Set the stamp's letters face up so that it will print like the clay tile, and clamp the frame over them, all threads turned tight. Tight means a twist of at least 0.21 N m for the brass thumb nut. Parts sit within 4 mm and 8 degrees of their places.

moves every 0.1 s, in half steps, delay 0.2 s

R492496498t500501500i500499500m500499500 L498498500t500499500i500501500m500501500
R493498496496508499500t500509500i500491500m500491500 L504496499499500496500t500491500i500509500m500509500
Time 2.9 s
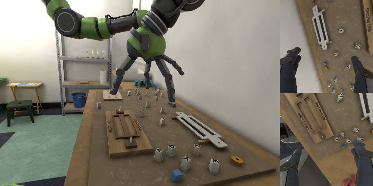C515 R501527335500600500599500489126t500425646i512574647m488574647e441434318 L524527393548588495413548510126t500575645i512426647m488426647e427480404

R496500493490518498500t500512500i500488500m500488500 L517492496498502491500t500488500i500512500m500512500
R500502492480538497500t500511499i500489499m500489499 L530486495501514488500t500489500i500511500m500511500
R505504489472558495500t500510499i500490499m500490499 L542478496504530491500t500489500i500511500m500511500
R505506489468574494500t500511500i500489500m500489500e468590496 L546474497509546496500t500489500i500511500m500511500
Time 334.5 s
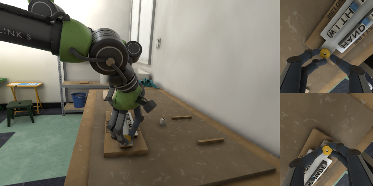C515 R492560335499600500434499425015t500483644i512514646m488516646e405479288 L478559391501600501431501427027t500523644i512472647m488486643e408475398

Lm500500501
L496494499t500501500m500505500
L498488500500494500500t500500501i500502500m500503500
L500482498500474500500t500499500i500501500
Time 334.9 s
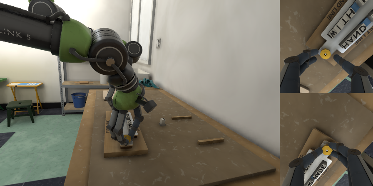C515 R492560335499600500435500424015t500483644i512514646m488516646e405479288 L479559391501600501431502427039t500527645i512472647m488469646e408475398

L502480499500448502500t500493498i500505499m500503499
L503484497500412502500t500500499i500501500m500503500
L503490497498382501500t500502500
L503496495498362500500
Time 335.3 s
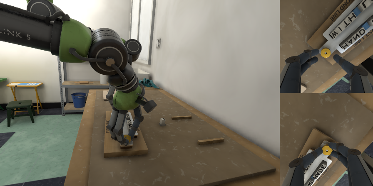C515 R492560335499600500435500424015t500483644i512514646m488516646e405479288 L479557391501600501446501416033t500524645i512475646m488472646e405476398

L503498495498356500500
L503498495499372498500
R498502500 L503498497499396498500
L501498496499434498500
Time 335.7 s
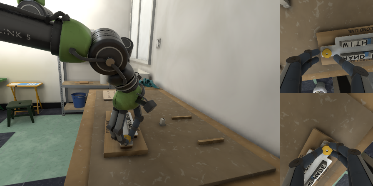C515 R492560335499600500435500424015t500483644i512514646m488516646e405479288 L480556390499600501519501402036t500527645i512475646m488474646e392478397

hold
Rt500527486m500473486
hold
hold
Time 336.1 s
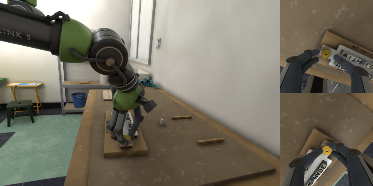C515 R492560335499600500435500424015t500483644i512514646m488516646e405479288 L480556390500600500553500415036t500527645i512474646m488474646e388479397

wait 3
L498500501
hold
hold
L498500500
hold
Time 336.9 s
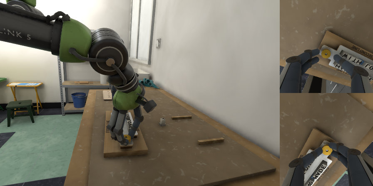C515 R492560335499600500435499424015t500483644i512514646m488516646e405479288 L480556390500600500553500415036t500527645i512474646m488474646e387479397

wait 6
L500508498i500501500
L500516498t500493499i500506499m500506499
L500518498t500498500i500502500m500503500
L500514498t500494499i500505499m500505499
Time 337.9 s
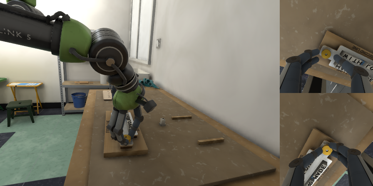C515 R492560335499600500435499424015t500483644i512514646m488516646e405479288 L480557390500600500553500415033t500526645i512476646m488475646e388479397

L498510500t500487496i500511497m500510497
L498506500502500500500t500498500i500502500m500501500
Lt500494498i500506499m500505499
L498502500t500506502i500495501m500496502
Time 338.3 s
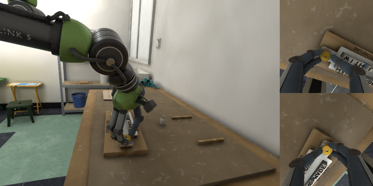C515 R492560335499600500435499424015t500483644i512514646m488516646e405479288 L481559390500600500553500415019t500518643i512482645m488482645e389479397

Lt500506502i500495501m500495502
Lt500500501i500501500m500500501
Lt500484494i500513496m500512496
Lt500473487i500523491m500522491
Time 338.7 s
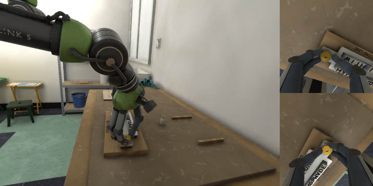C515 R492560335499600500435499424015t500483644i512514646m488516646e405479288 L480560390500600501553501416027t500522645i512479646m488478647e389479397

Lt500475487i500521492m500520492
Lt500478490i500519493m500517494
hold
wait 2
R497504497
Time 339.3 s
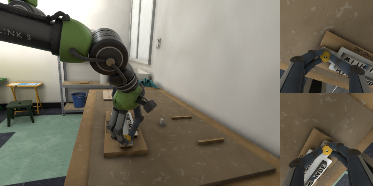C515 R492560335499600500435500424015t500483644i512514646m488516646e405479288 L480560390500600501553501415016t500517643i512484645m488484645e389479397

R497508497 L498498500500504500500
L498498500500522500500
L498498500500542500500
L498498500500556500500t500476489i500520492m500517493
L498498500500560500500t500474486i500522490m500519491
L498498500500546500500m500519492
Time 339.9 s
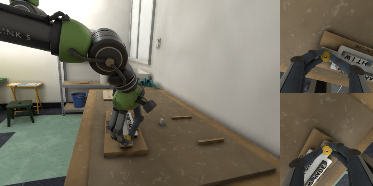C515 R492560335499600500435500424015t500483644i512514646m488516646e405479288 L480560390500600502537502407016t500517643i512484645m488485645e392478397

Lm500518492
Lt500474487
hold
hold
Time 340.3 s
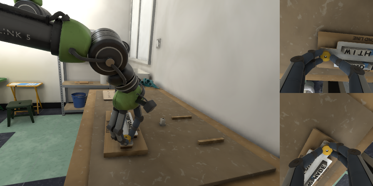C515 R492560335499600500435500424015t500483644i512514646m488516646e405479288 L480560390500600502519502402016t500517643i512483646m488485645e395478397

L500498500500524500500
L500498500500546500500
L498498500500562500500
L498498500500564500500
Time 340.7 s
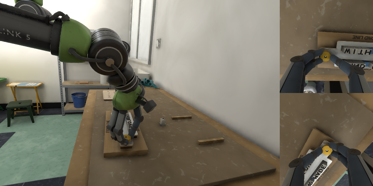C515 R492560335499600500435500424015t500483644i512514646m488516646e405479288 L480560390500600502510502400016t500517643i512483646m488485645e397478398

L498498500500548502500
Li500526488m500516493
hold
Li500528487m500512494
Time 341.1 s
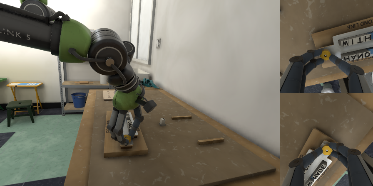C515 R492560335500600500435500424015t500483644i512514646m488516646e405479288 L480560390500600502481502402014t500516643i512481646m488488644e401477398

hold
hold
R496504499 L500502498500490500500
R497500497t500521491i500484493m500479490 L500506500500482500500
Rt500507497i500494498m500493497 L498506500500482500500
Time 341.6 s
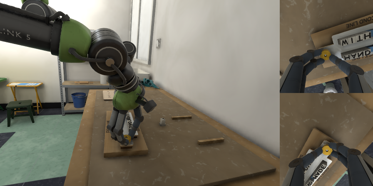C515 R492560335500600500435500424015t500483644i512514646m488516646e405479288 L480560390500600502481502402013t500516643i512481646m488489644e402477398

Rt500499500i500501500m500501500
R498500500t500499500i500502500m500502500 Lm500511496
Rt500498500i500504500m500503500
Rt500497500i500504500m500504500
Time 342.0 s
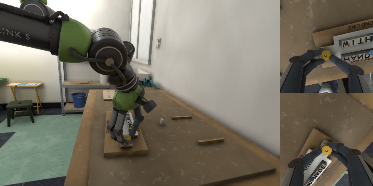C515 R492560334499600500435500424019t500480645i512515646m488518646e405479288 L480560390500600502488502401013t500516643i512481646m488489644e400477398

Rt500494500i500509500m500507500
R498500500500500498500t500493501
Rt500493501i500506501m500504501
Rt500494501
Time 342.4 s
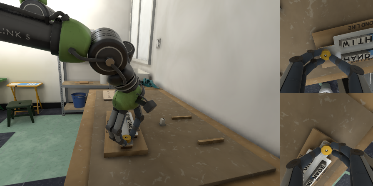C515 R492560334499600500435500424030t500476644i512523646m488524646e405479288 L480560390500600502488502401013t500516643i512481646m488489644e400477398

R500500500500498500500t500495501
R500494502500492500500t500501500
R500488502500478500500t500503500
R498488501500448500500
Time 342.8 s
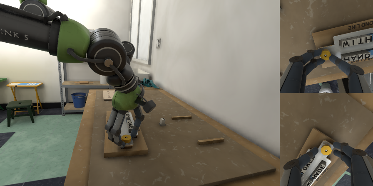C515 R492560334500600500436500423038t500470646i512526647m488525647e405479288 L480560390500600502488502401013t500516643i512481646m488489644e400477398

R498492501500418500500t500502500
R498496501500396498500 Lt500476488i500529486m500510496
R497498503502386499500
R499500504502382499500
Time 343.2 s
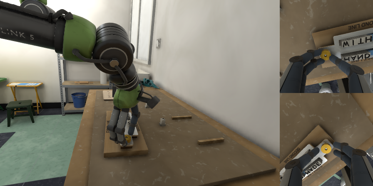C515 R491559334500600499469499405035t500474645i512526647m488525647e408479289 L480560390500600502488502401013t500516643i512481646m488489644e400477398

R500500502502384500500
R500502502502398500500
R498502500500418500500t500503500i500496500m500497500
R498504500500448500500t500506499i500495499m500495499
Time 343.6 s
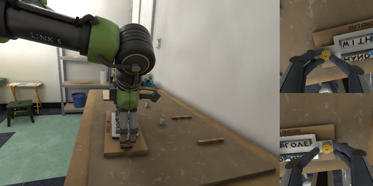C515 R491559335500600500534500406034t500474645i512526647m488525647e418479293 L480560390500600502488502401013t500516643i512481645m488489644e400477398

R498504500498472500500t500503500i500497500m500497500
Rt500504500i500495500m500495500
Rt500504500m500496500
Rt500504500i500495500m500495500
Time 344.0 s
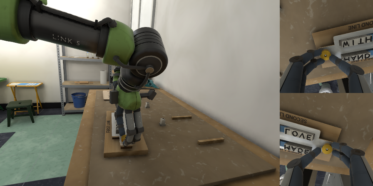C515 R491560335501600500555500416026t500478645i512521647m488521647e422478294 L480560390500600502488502401013t500516643i512481645m488489644e400477398

Rt500499500i500495500m500495500
Rt500499500i500500499m500495500 Lm500509497
Rt500508497i500494498m500495498
Rt500521491i500485494m500487494
R498500501500504500500t500524489i500482493m500484493
R500498502500522500500t500522490
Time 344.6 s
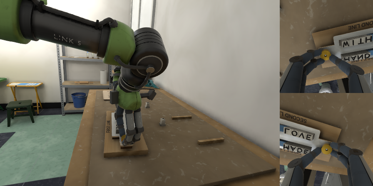C515 R491560335501600500555499416019t500481645i512518646m488516647e422478294 L480560390500600502488502401013t500516643i512481646m488489644e400477398

R500498500500542500500t500524489i500480492m500482492
R500498500500558500500t500526487i500478490m500479491
R500498500500562500500t500529485i500476489m500477489 Li500530485
R500498500500546500500
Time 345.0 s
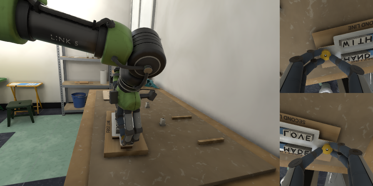C515 R491560335500600499543499410017t500482644i512517646m488516646e420479293 L480560390500600502488502401013t500516643i512481646m488489644e400477398

Ri500479490m500476489
hold
hold
R496498499500502500500
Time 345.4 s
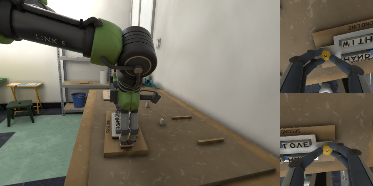C515 R492560335500600499520499402015t500483644i512515645m488516646e417479292 L480560390500600502488502401013t500516643i512481645m488489644e400477398

hold
hold
R498498500500522500500
R498498500500544500500
R499498498500560500500
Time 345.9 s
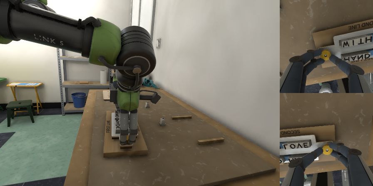C515 R492560335500600499517499401015t500483644i512515645m488516646e416479292 L480560390500600502488502401013t500516643i512481645m488489644e400477398

R499498498500562500500
R498498500502546500500i500481492m500475488
hold
R498498500500512498500i500483492m500473487
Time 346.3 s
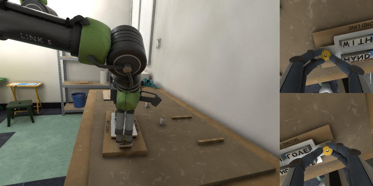C515 R492560335499600499486499401015t500483644i512513645m488518646e411479290 L480560390500600502488502401013t500516643i512481645m488489644e400477398

R498498500 Li500530484m500508497
hold
hold
R496498499500500500500 L498506500500506500500
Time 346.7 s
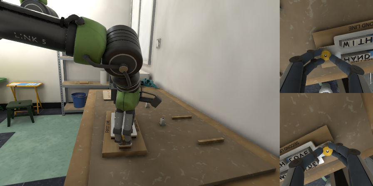C515 R492560335500600499481499402015t500483644i512512645m488519646e411479290 L480560390500600502488502401013t500516643i512481645m488489644e400477398

R497500497502498500500t500521490i500488495m500478491 L498506500500512500500
Rt500507498i500496499m500492498 L498506500500512500500
Rt500499500i500501500m500501500
Rt500498500i500502500m500502500
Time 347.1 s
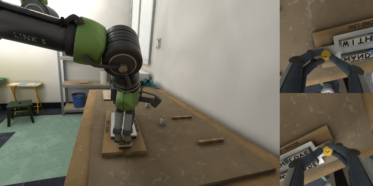C515 R492560335500600500482500402016t500483644i512513645m488519646e411479290 L480560390500600502483502401013t500516643i512481645m488490644e401477398

Rt500498500i500503500m500503500
Rt500497500i500504500m500504500
Rt500494500i500510500m500505500
Rt500493501i500511501m500506501
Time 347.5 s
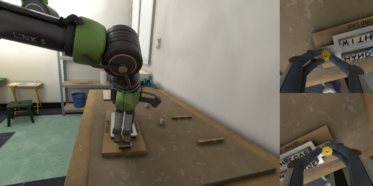C515 R492560334500600500482500402022t500479644i512516645m488521646e410479290 L480560390500600502482502402013t500516643i512481645m488490644e401477398

Rt500497501m500505501
Rt500499501i500503501 Lt500477489i500531484m500506498
R500500500500496500500m500504500
R498496500500480500500m500501500
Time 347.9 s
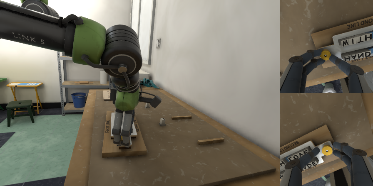C515 R491560334500600500482500402034t500474645i512526646m488526647e410479290 L480560390500600502482502402013t500516643i512481645m488490644e401477398

R496492499500458500500m500498500
R494490500500426498500
R494494500502404499500
R496498501502404500500
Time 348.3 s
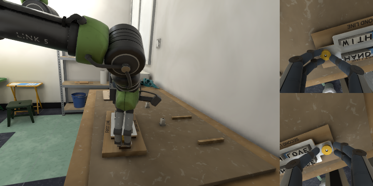C515 R491559334500600500502500400034t500474646i512525647m488526647e413479291 L480560390500600502482502402013t500516643i512481645m488490644e401477398

R496504499501418502500t500503500i500497500m500497500
R498504500500448500500t500506499i500495499m500495499
R498504500498472500500t500503500i500497500m500496500
Rt500505500i500495500m500495500
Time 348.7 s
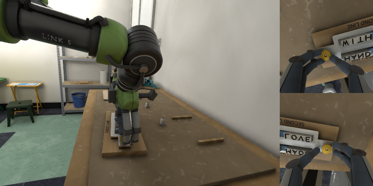C515 R491559334500600500549500413029t500477645i512523646m488523647e420478293 L480560390500600502482502402013t500516643i512481645m488490644e401477398

Rt500504500m500495500
Rt500505500i500495500m500495500
Rt500499500i500495500m500495500
Rt500501500i500499500m500499500
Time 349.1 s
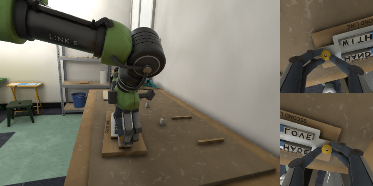C515 R490560334500600500553499415021t500480646i512519647m488518647e421478294 L480560390500600502482502402013t500516643i512481645m488490644e401477398

Rt500513495i500491497m500491497
Rt500526488i500482492m500482492
R500500502500502500500t500532482i500476488m500476488
R500498500500512500500t500530483i500476489m500477489
R500498500500524500500i500475489m500477489
R500498500500532500500t500529484
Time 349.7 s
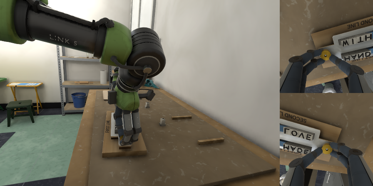C515 R490560334500600499552499415016t500483644i512518646m488515646e421478294 L480560390500600502482502402013t500516643i512481645m488490644e401477398

R500498500500534500500
R500498500500526500500 Li500532483
Rm500483492
hold
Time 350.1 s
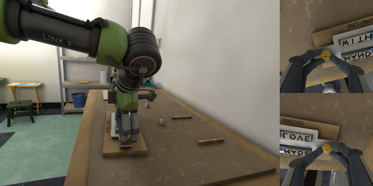C515 R490560334500600499538499407014t500483644i512518646m488511645e418479293 L480560390500600502482502402013t500516643i512481645m488490644e401477398

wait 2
R500498500t500525488i500478491m500487495 L498502500t500481492i500527487m500502500
R499500498500498500500t500518493i500484495m500491497 L498500500t500487495i500520491m500500501
Rt500506498i500494499m500497499 L498500500500500500500t500495499i500507498m500501500
Rt500499500i500501500m500500499 Lt500501500i500499500m500500499
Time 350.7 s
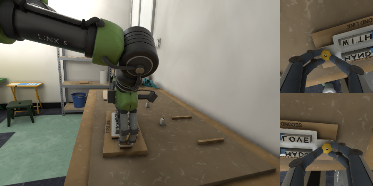C515 R490560334500600499534499406014t500483644i512518646m488511645e418479292 L480560390500600502482502402013t500516643i512481645m488489645e401477398

Rt500498500i500502500m500502500 Lt500502500i500499500m500498500
R496500499t500498500i500503500m500503500 Lt500503500i500498500m500497500
Rt500497500i500504500m500504500 Li500498500m500497500
Ri500504500m500504500 Lt500502500m500497500
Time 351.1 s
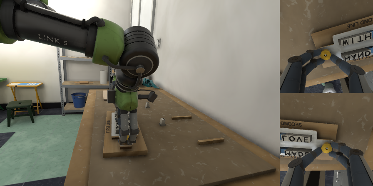C515 R490560334500600499535499406019t500480645i512520647m488513645e418479292 L480560390500600502482502402017t500518643i512479645m488488644e401477398

R498500500t500497499
Rm500501500 Lt500502500i500499500m500498500
Rt500499500i500500499m500502500
R498498500t500496501i500503500m500508501 L500498500t500506500i500495500m500492500
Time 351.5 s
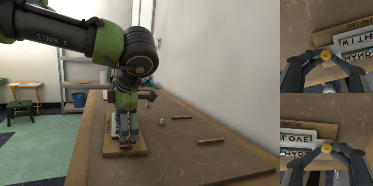C515 R490560334500600499535499406026t500477644i512524647m488517645e417479292 L480560390500600502482502402021t500520643i512478645m488485644e401477398

R498488500t500493501i500506500m500512501 L498488500t500512502i500489501m500484502
R497474497t500493501m500510501 L498472501t500513502m500485502
R496454483 L486450515t500506502i500497501m500492502
R493436463 L474430531
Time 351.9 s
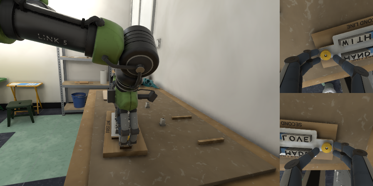C515 R490558334500600499535499406039t500471645i512528646m488527646e417479292 L480559390500600502482502402042t500530645i512469646m488472646e401477398

R490416442m500502500 L457412549
R487404427 L450400560
R486404424 L457400564501498496500
R488414431 L469410558501494494500
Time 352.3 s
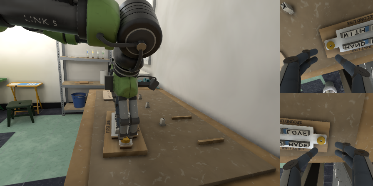C515 R489546326500600499535499406043t500469645i512530646m488529646e411479290 L475545397501600502482502402044t500531646i512470646m488470647e393478398

R491434446 L473436543502498499500
R493456461 L473462524501502504500
R495476478 L477482509
hold
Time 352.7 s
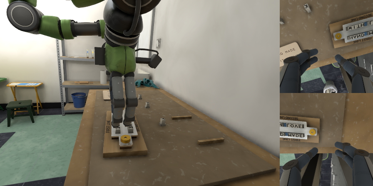C515 R488534316500600499535499406043t500469645i512530646m488530646e408479289 L469533404502600502483502401044t500531646i512470646m488470647e388479398

L494498500500502502500
hold
R498498500
hold
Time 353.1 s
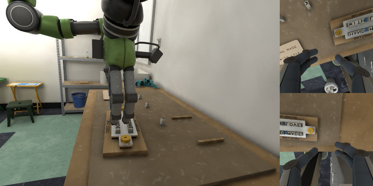C515 R487533315500600499535499406043t500469645i512530646m488530646e408479289 L468533405500600502482502402044t500531646i512470646m488470647e388479398

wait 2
R500498502
hold
R500498502
R500498500
hold
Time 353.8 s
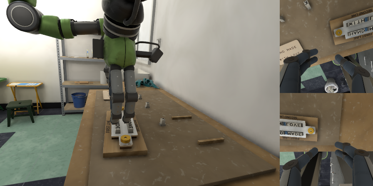C515 R488532315500600499535499406043t500469645i512530646m488530646e408479289 L468533405500600502482502402044t500531646i512470646m488470647e388479398

hold
hold
hold
hold
